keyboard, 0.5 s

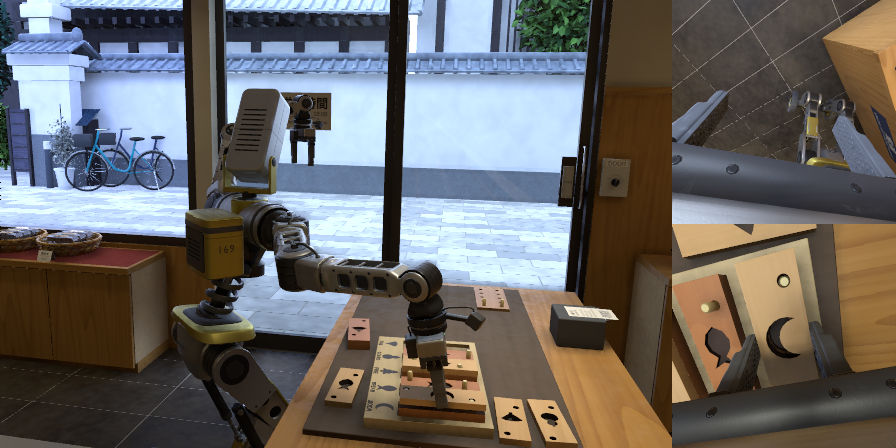R 197 493 984, 21 98 -3, -14 0 -99, 51. L -121 183 2176, 0 100 0, 55 0 -83, 110. Base. Camera 1403, 0 19 98, 100 -2 0

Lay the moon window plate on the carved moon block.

R> f7 x10
